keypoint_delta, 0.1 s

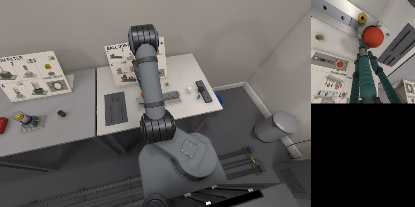R -74 728 575, 0 100 0, -11 0 -99, 30. Camera 844, 0 85 52, 100 0 0

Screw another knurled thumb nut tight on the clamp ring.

R500494502477500496524499502
